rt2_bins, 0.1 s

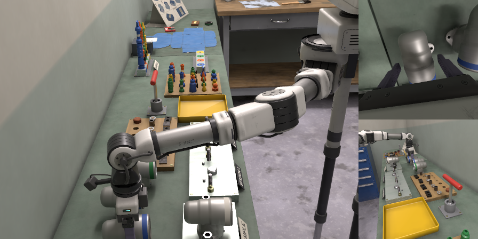R 776 411 64, 2 -1 -100, 12 -99 1, 92. Base. Camera 600 1145 746, 6 -88 -46, -100 -4 -5

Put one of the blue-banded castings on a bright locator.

0 128 128 127 128 128 128 42 128 128 128
